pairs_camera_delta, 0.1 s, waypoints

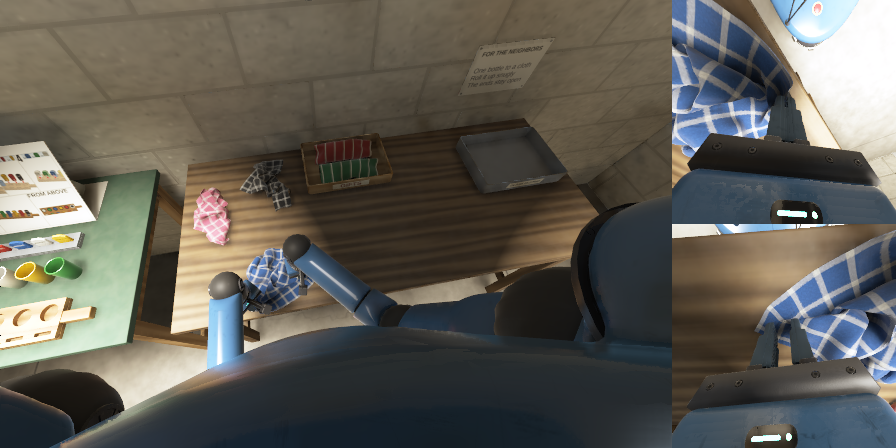R -103 171 889, 0 48 88, -95 27 -15, 21. L -266 261 839, 1 48 88, -56 73 -39, 2. Base. Camera 885, 0 -48 -88

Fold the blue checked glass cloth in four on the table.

R: position x=+1 y=-5 z=-3 rotation rx=+0.0 ry=+3.8 rz=+7.0 grip=+4 | L: position x=+0 y=+0 z=+0 rotation rx=+0.1 ry=+0.1 rz=+0.2 grip=+1 | base forward=+0 left=+0 turn_left=+0.0
